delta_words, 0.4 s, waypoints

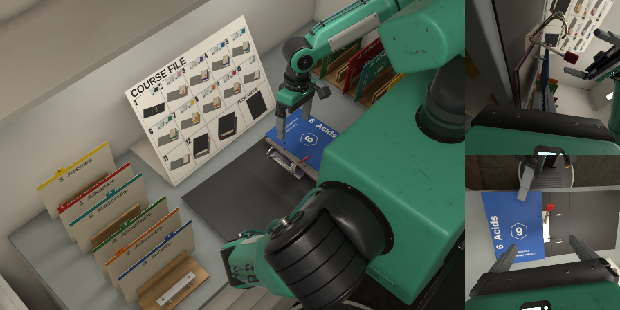R 162 1106 946, 0 97 -25, -63 -19 -75, 110. L 265 1186 886, -33 8 94, -6 -100 7, 2. Base. Camera 2086, 0 79 61, 100 0 0

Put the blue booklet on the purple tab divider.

R right 0 tipaway 0 L down 16 away 1 tipaway 0 open 14 B500500500
